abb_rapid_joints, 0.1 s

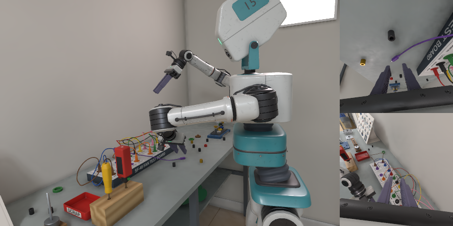R joints 108 61 -74 104 98 -74 13, 543 -210 1235, 58 41 -71, 58 -82 0, 24. L joints 83 9 -105 83 116 -35 137, 418 -182 905, -12 -70 -71, 99 -17 0, 38. Torso joints 391. Base. Camera 115 989 1324, 28 -94 -17, -96 -28 -6
T_ROB_R: MoveAbsJ [107.8,60.8,-73.8,104.4,97.6,-74.0,13.1], vmax, fine, tool0;
T_ROB_R: g_MoveTo 23.9;
T_ROB_L: MoveAbsJ [83.4,8.9,-104.9,82.8,115.6,-35.1,136.7], vmax, fine, tool0;
T_ROB_L: g_MoveTo 37.9;
Set_torso [390.8];
Set_base [0.0,0.0,0.0];

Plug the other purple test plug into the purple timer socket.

T_ROB_R: MoveAbsJ [107.8,60.7,-73.8,104.4,97.5,-74.0,13.2], vmax, fine, tool0;
T_ROB_L: MoveAbsJ [80.6,6.4,-105.2,79.3,114.6,-34.2,135.6], vmax, fine, tool0;
Set_base [0.0,-0.1,0.0];
